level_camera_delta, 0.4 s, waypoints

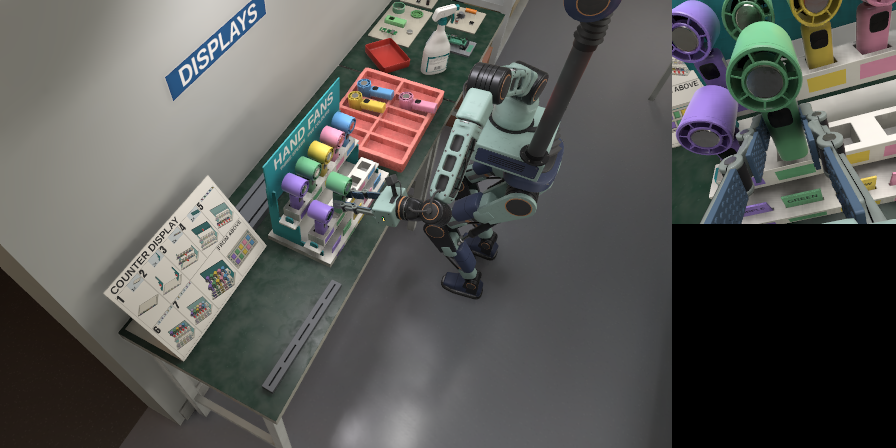R 21 1112 891, -82 36 45, 48 0 88, 34. Base. Camera 1266, 0 81 59, 100 0 0

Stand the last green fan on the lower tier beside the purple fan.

R487506502501499502490 B500500500
